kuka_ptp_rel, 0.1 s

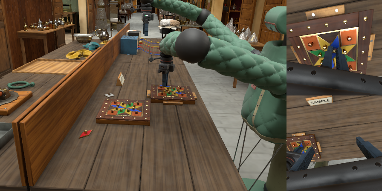R joints 146 61 -124 99 -64 102 -147, 686 -471 1130, 0 0 -100, 0 -100 0, 110. L joints 111 10 -99 107 -72 79 -114, 590 -199 887, 0 0 -100, -47 -89 0, 11. Torso joints 450. Base. Camera 812 1146 1318, -7 -93 -35, -100 7 3

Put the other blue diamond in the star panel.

L: PTP_REL {A1 -0.28, A2 -0.06, A3 -0.18, A4 0.06, A5 -0.34, A6 -0.18, A7 0.12}
L: GRIP(0.2)
